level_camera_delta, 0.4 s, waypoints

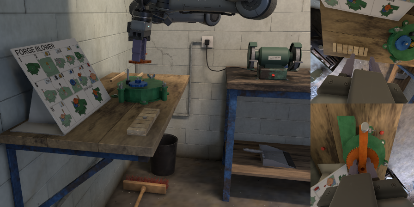R -70 192 1373, 0 100 0, 100 0 -3, 25. L -60 147 1061, -12 99 3, 23 0 97, 44. Base. Camera 1217, 0 29 96, 100 0 0

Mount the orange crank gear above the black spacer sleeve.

R453510462501520500475 L500500500500500500500 B500500500
